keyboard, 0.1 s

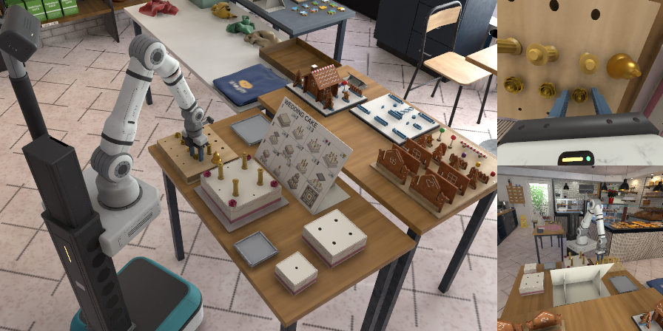R -215 1285 1530, 1 100 0, 75 0 -66, 43. Base. Camera 1330, 0 66 75, 100 -1 0

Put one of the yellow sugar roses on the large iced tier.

> x7
